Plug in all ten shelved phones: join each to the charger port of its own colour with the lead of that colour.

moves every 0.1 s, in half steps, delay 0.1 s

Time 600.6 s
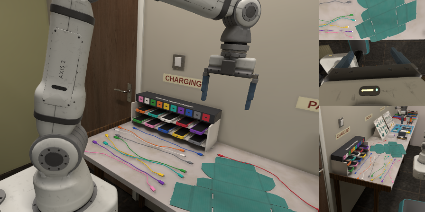C519 R548537375500600500585500448110e457469359

hold
R500494500
R500480500e500482500
R500464500e500464500
R500454500e500454500
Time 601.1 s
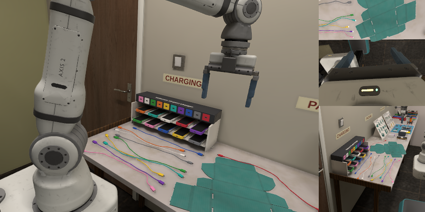C519 R548533375500600500585500448110e457465359

R500456500e500456500
R500466500e500460500
R500482500e500474500
hold
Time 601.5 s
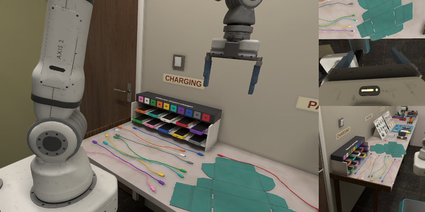C519 R548526375501600500585500448110e457457359

hold
hold
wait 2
B500500504
B501500513
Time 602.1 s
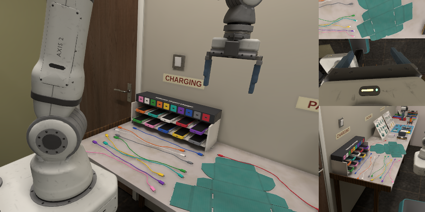C519 R548526375500600500585500448110e457457359

B503500527
R500500503 B504500543
B505500558
R499500501 B506500572
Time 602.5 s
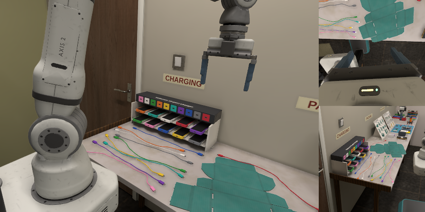C519 R546526384500600500589500454110e456457362

B508501585
R499500504 B508501595
B508501605
B509502611
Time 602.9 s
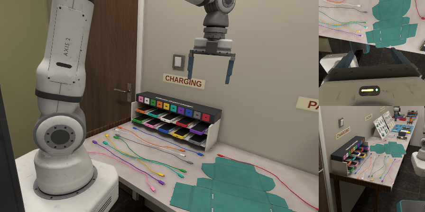C519 R538526407500600500596500471110e454457368

R500500500500498500500 B511504614
R494500509 B509502613
R500500500 B507501610
B509505603
